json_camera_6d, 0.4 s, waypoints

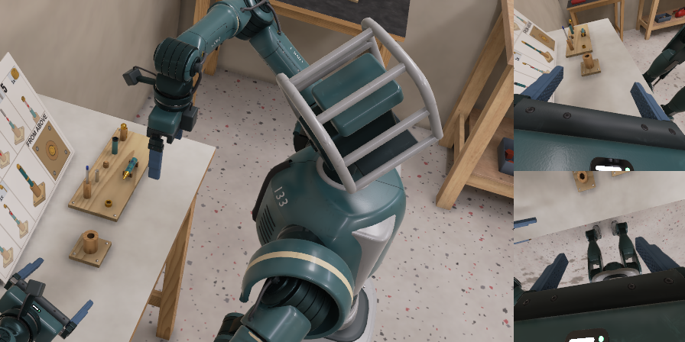R -169 -36 1214, -18 71 68, 24 -64 73, 110. L -362 213 1204, 24 -33 91, 75 66 4, 110. Base. Camera 2048, 18 -71 -68
{"right": {"position": [-0.169, -0.036, 1.214], "rotation": [-0.953, -0.298, 0.056, 0.242, -0.638, 0.731], "gripper": 0.110}, "left": {"position": [-0.362, 0.213, 1.204], "rotation": [0.615, -0.676, -0.406, 0.752, 0.658, 0.042], "gripper": 0.110}, "base": [0.000, 0.000, 0.000]}

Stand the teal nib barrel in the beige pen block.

{"right": {"position": [-0.169, -0.036, 1.214], "rotation": [-0.953, -0.298, 0.056, 0.242, -0.638, 0.731], "gripper": 0.110}, "left": {"position": [-0.355, 0.154, 1.264], "rotation": [0.396, -0.738, -0.547, 0.849, 0.521, -0.088], "gripper": 0.110}, "base": [0.000, 0.000, 0.000]}
